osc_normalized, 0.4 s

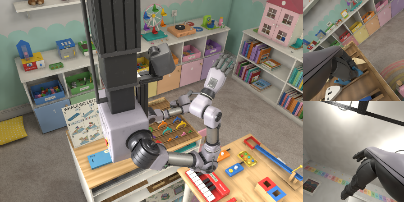R 461 -76 799, 87 49 4, -2 -3 100, 96, tips 15 -12 123, 26 105 124, 5 106 125, -16 106 122, -40 102 103. L 556 447 66, 1 0 -100, 9 -100 0, 1, tips 15 -38 125, 21 -54 126, 5 -54 125, -11 -40 61, -27 -38 55. Base. Camera -198 -848 1388, 29 71 -64, 93 -37 2

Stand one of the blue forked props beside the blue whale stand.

[0.000, 0.000, 0.000, 0.000, 0.000, 0.000, -1.00, 0.000, 0.000, 0.000, 0.000, 0.000, 0.000, 0.000, 0.000, 0.000, 0.000, 0.000, 0.000, 0.000, 0.000, 0.000, -0.085, -0.117, 0.268, -0.068, 0.053, -0.149, 1.00, 0.000, 0.000, 0.000, 0.000, 0.000, 0.000, 0.000, 0.000, 0.000, 0.000, -0.006, -0.012, 0.000, -0.006, -0.011, 0.000, 0.000, 0.000]
